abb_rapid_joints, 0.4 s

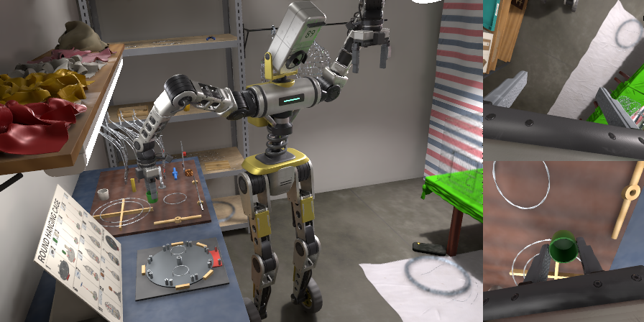R joints 135 52 95 111 -105 -43 -68, -1 -573 90, 0 -1 -100, 100 7 0, 41. L joints 159 20 -128 75 -30 105 -139, 380 136 531, 0 0 -100, 0 100 0, 110. Torso joints 485. Base. Camera 1430 -873 791, -83 40 -38, 46 89 -6
T_ROB_R: MoveAbsJ [134.7,51.7,95.5,111.0,-105.5,-42.7,-68.5], vmax, fine, tool0;
T_ROB_R: g_MoveTo 41.3;
T_ROB_L: MoveAbsJ [158.6,19.7,-127.5,74.8,-29.9,104.7,-139.2], vmax, fine, tool0;
T_ROB_L: g_MoveTo 110.0;
Set_torso [484.8];
Set_base [0.0,0.0,0.0];

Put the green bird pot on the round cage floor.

T_ROB_R: MoveAbsJ [125.3,39.0,111.0,107.7,-110.3,-42.5,-34.3], vmax, fine, tool0;
T_ROB_R: g_MoveTo 39.7;
T_ROB_L: MoveAbsJ [158.5,19.6,-127.5,74.7,-29.8,104.8,-139.2], vmax, fine, tool0;
Set_base [0.1,0.0,0.0];
